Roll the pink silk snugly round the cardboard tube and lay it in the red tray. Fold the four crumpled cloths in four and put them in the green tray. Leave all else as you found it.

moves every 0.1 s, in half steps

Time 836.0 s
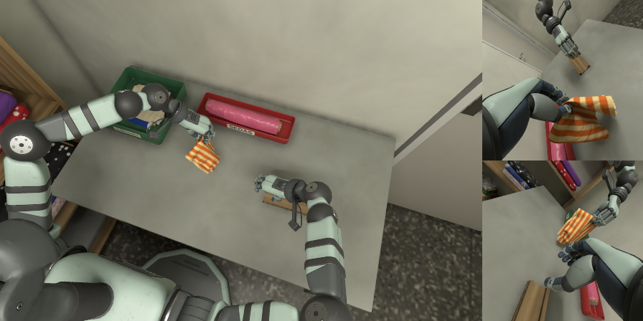C566 R518710318485598509417482552044t513510604i518567605m504567605r490568602e536641236 L468692355503600500401503514000t514464603i518452605m504451604r489456603e381637324

L471486507501478496500
L471486507501478496500
L471484507499478498500
L469484507499476498500
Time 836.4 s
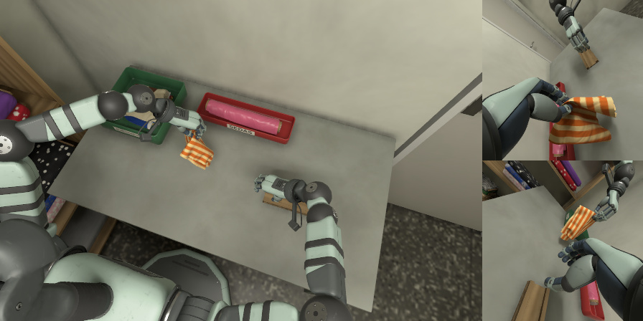C566 R518710318485598509417482552044t513510604i518567605m504567605r490568602e536641236 L463689357506600501400506497000t513464603i518452605m504451604r489456603e373635322

L469486507501476496500
L469486507501478496500
L469486507500478498500
L469486507500478498500
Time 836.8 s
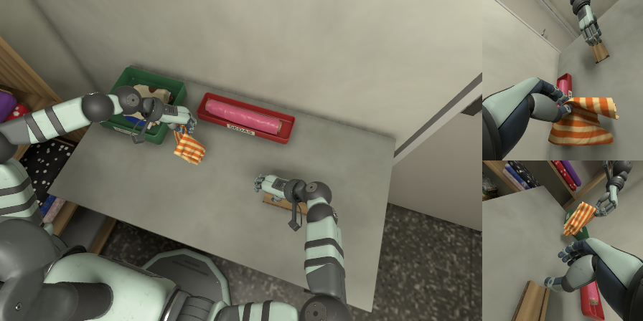C566 R518710318485598509417482552044t513510604i518567605m504567605r490568602e536641237 L457686359508600502403508479000t513464603i518452605m504451604r489456603e366633320

L467490506501478496500
L466490506503478497500
L463492507502478499500
L461492507500478498500
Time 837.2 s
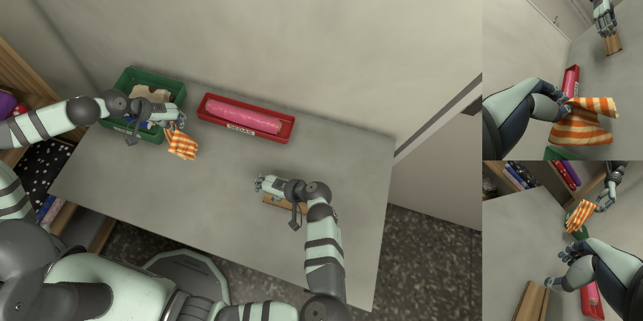C566 R518710318485598509417482552044t513510604i518567605m504567605r490568602e536641237 L449684361509599505408510463000t513464603i518452605m504451604r489456603e360632317

L462492505500478498500
L461492507503476497500
L463492507503478497500
L461494507500478498500
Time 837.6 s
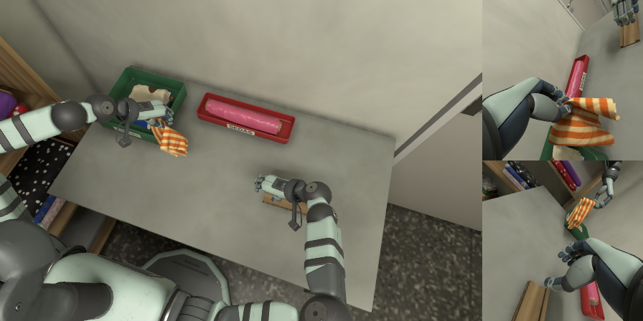C566 R518710318485598509417482552044t513510604i518567605m504567605r490568602e536641237 L441683362510599508416513447000t513464603i518452605m504451604r489456603e353631313

L462494505500478498500
L464492505502478499500
L463492507502478499500e482502491
L461492507502476499500
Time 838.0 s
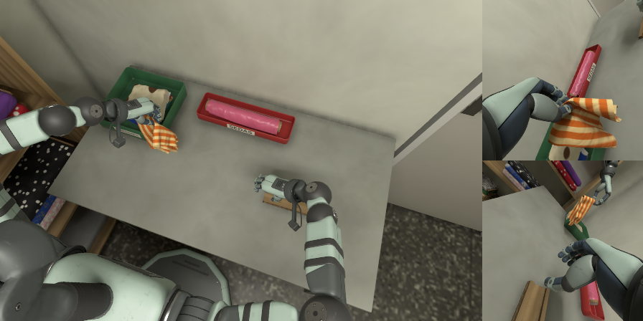C566 R518710318485598509417482552044t513510604i518567605m504567605r490568602e536641237 L433681364510599511426515434000t513464603i518452605m504451604r489456603e348631310

L461492507502476499500
L464492505503478497500
L462494505501478496500
L457496507500480498500
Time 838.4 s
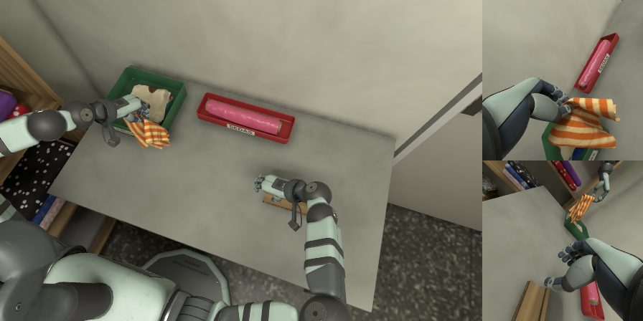C566 R518710318485598509417482552044t513510604i518567605m504567605r490568602e536641237 L426680366510599514438517423000t513464603i518452605m504451604r489456603e344630307

L454500509500482500500
L450502510500484500500e472520503
L444504510500486500500e465530509
L442506510500486500500e465532509
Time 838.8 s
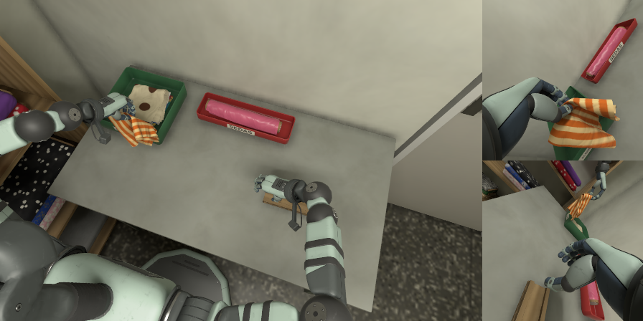C566 R518710318485598509417482552044t513510604i518567605m504567605r490568602e536641237 L414681369509598515450517415000t513464603i518452605m504451604r489456603e338634307

L444506510502486500500e468530504
L446506511500486500500e471528501
L446506511500486502500e472530503
L448512511500488502500e474530504
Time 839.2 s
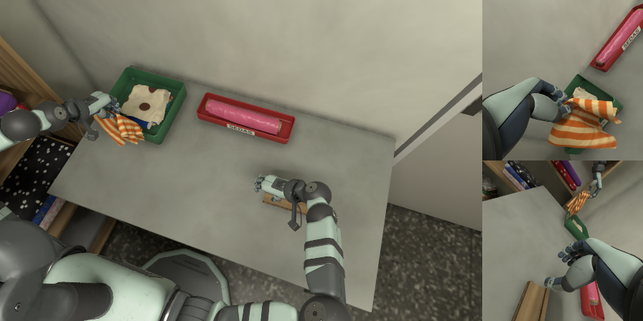C566 R518710318485598509417482552044t513510604i518567605m504567605r490568602e536642237 L402682371507598516459518410000t513464603i518452605m504451604r489456603e331641308

L449518514500490500500
L455522513500492500500
L464522511500492500500
L475518510
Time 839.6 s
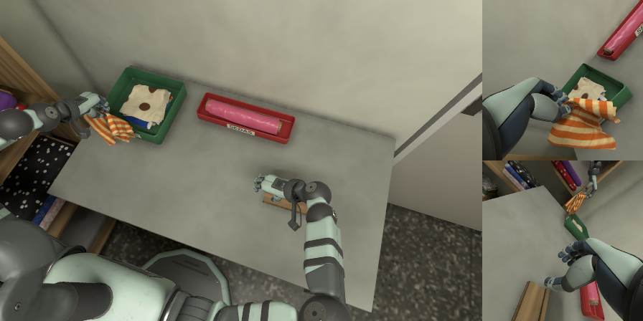C566 R518710318485598509417483552044t513510604i518567605m504567605r490568602e536642237 L392687375506598516466517408000t513464603i518452605m504451604r489456603e326647307

L482512506502498500500
L491504502502498500500
hold
hold
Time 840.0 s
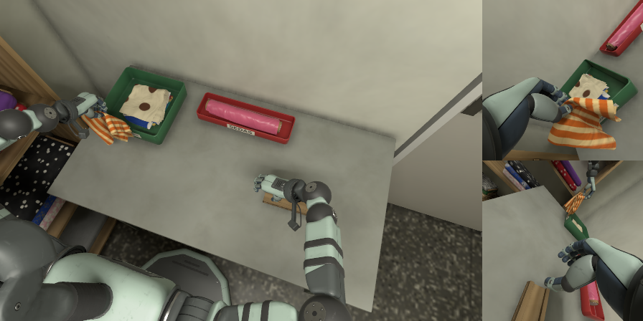C566 R518710318485598509417483552044t513510604i518567605m504567605r490568602e536642237 L390689376505598517467518407000t513464603i518452605m504451604r489456603e324648307

hold
hold
hold
L500500498
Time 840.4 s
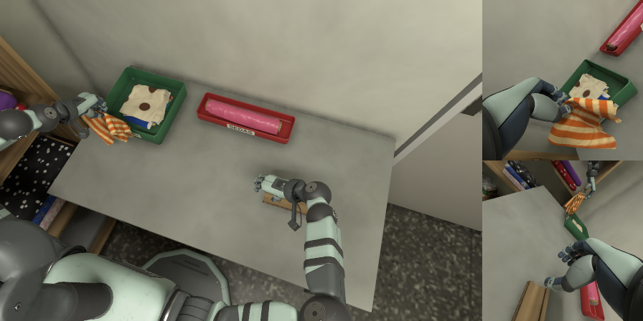C566 R518710318485598509417483552044t513510604i518567605m504567605r490568602e536642237 L390689376505598517467518407000t513464603i518452605m504451604r489456603e324648307

hold
hold
hold
hold
hold
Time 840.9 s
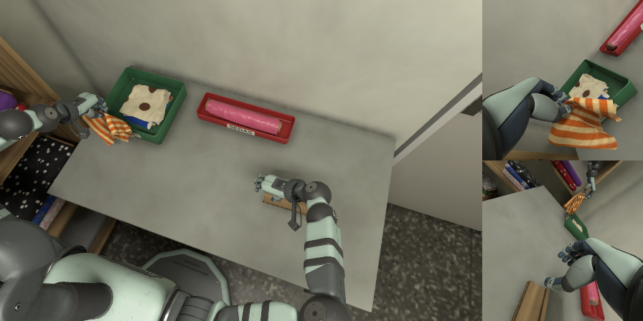C566 R518710318485598509417483552044t513510604i518567605m504567605r490568602e536642237 L390689376505598517467518407000t513464603i518452605m504451604r489456603e325648307

hold
hold
hold
L500502502
L500508508498500500500
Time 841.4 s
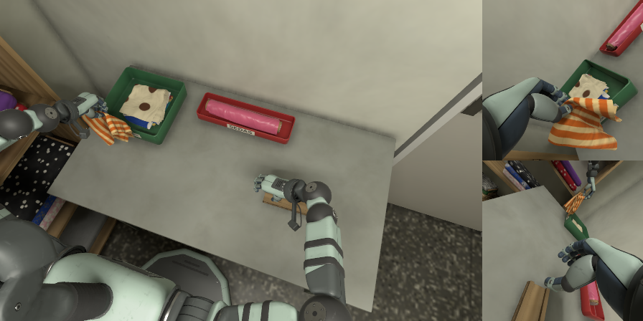C566 R518710318485598509417483552044t513510604i518567605m504567605r490568602e536642237 L390689376505598517467518407000t513464603i518452605m504451604r489456603e325648307

L502514515
L503518519498500500500
L505520522
L505518522498502501500
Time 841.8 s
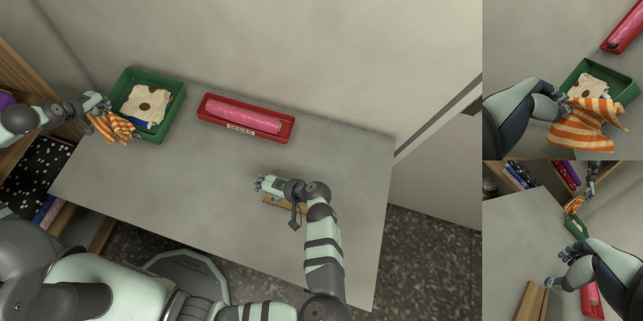C566 R518710318485598509417483552044t513510604i518567605m504567605r490568602e536642237 L391692380506599515467516407000t513464603i518452605m504451604r489456603e326649310

L504514524
L506514524498500500500
L508512525
L510510525
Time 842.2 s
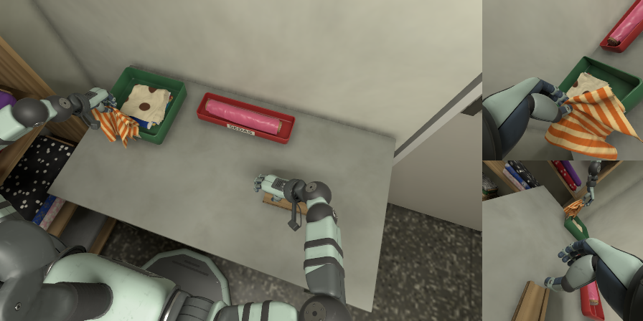C566 R518710318485598509417483552044t513510604i518567605m504567605r490568602e536642237 L393696387506599514466515407000t513464603i518452605m504451604r489456603e330649313

L510510525500500502500
L510510525
L508510525498500500500
L508508525
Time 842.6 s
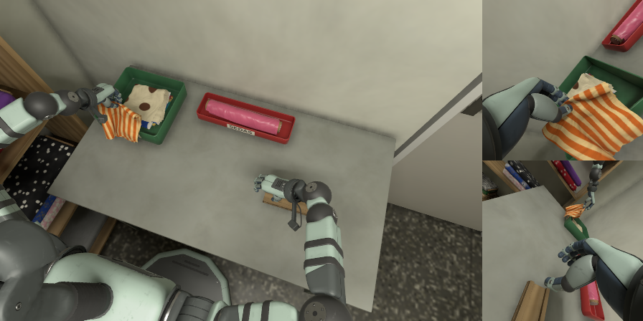C566 R518710318485598509417483552044t513510604i518567605m504567605r490568602e536642237 L395699393505599512466513407000t513464603i518452605m504451604r489456603e335648317

L508510525
L510510525500500502500
L510510525498500501500
L510510525
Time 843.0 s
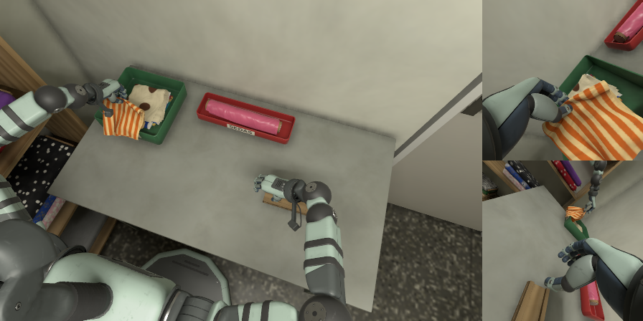C566 R518710318485598509417483552044t513510604i518567605m504567605r490568602e536642236 L397701399504599511466512407000t513464603i518452605m504451604r489456603e340648321

L508512525
L508512525498500501500
L508514525
L509512523
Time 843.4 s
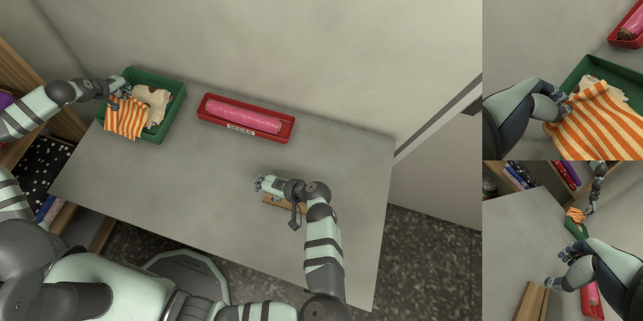C566 R518710318485598509417483552044t513510604i518567605m504567605r490568602e536642236 L399705405503600509466510407000t513464603i518452605m504451604r489456603e346648325

L507512522498500500500
L507510520
L505506514
L502504507
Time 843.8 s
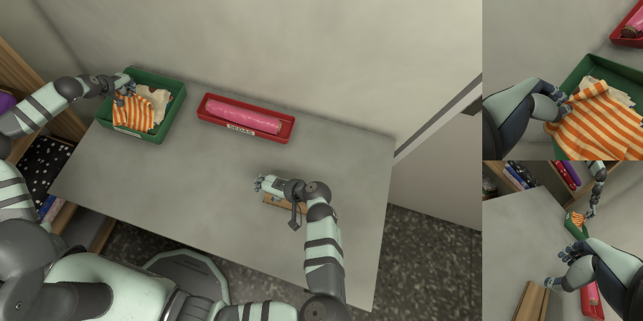C566 R518710318485598509417483552044t513510604i518567605m504567605r490568602e536642236 L401707409504600508466509406000t513464603i518452605m504451604r489456603e350650327

hold
L500500500
hold
L499498498500500502500
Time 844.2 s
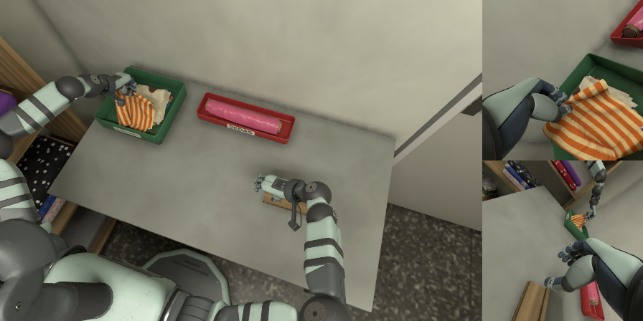C566 R518710318485598509417483552044t513510604i518567605m504567605r490568602e536642236 L401707410504600508466509406000t513464603i518452605m504451604r489456603e350650328

L499498498
hold
hold
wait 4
L500500502
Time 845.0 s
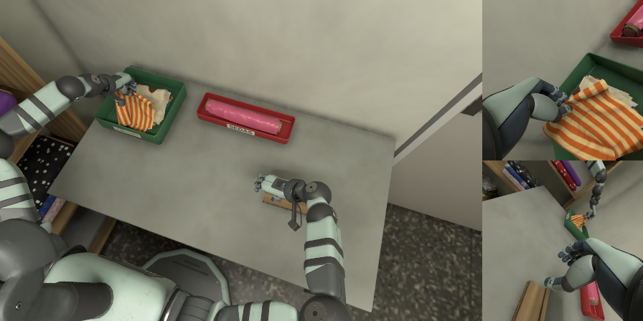C566 R518710318485598509417483552044t513510604i518567605m504567605r490568602e536642236 L401707410503600508466509406000t513464603i518452605m504451604r489456603e351650328

L502504509
L505506514498500500500
L508508517
L507508520
